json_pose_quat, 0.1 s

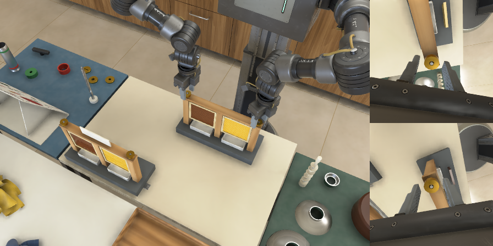R 418 -140 233, 0 0 -100, -100 8 0, 46. L 401 160 234, 0 0 -100, -93 37 0, 46. Base. Camera 1134 301 1210, -49 -31 -82, -52 85 -1
{"right": {"position": [0.418, -0.140, 0.233], "rotation": [0.001, 0.677, -0.736, -0.001], "gripper": 0.046}, "left": {"position": [0.401, 0.160, 0.234], "rotation": [0.002, -0.563, 0.826, -0.001], "gripper": 0.046}, "base": [0.000, 0.000, 0.000]}

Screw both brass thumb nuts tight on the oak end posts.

{"right": {"position": [0.418, -0.145, 0.249]}, "left": {"position": [0.400, 0.165, 0.250], "rotation": [0.002, -0.564, 0.826, -0.001]}}
